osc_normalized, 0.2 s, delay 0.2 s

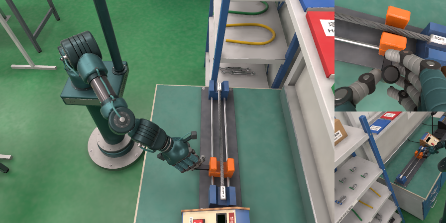R 528 617 116, 0 67 -74, 97 19 17, 15, tips 0 -22 143, 35 1 142, 12 11 146, -12 11 147, -35 1 143. Camera 916 596 975, -57 -10 -81, -10 99 -5

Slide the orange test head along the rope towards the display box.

[0.043, 0.000, 0.001, 0.000, 0.000, 0.000, 0.99, 0.000, 0.000, 0.000, 0.000, 0.000, 0.000, 0.000, 0.000, 0.000, 0.000, 0.000, 0.000, 0.000, 0.000, 0.000]
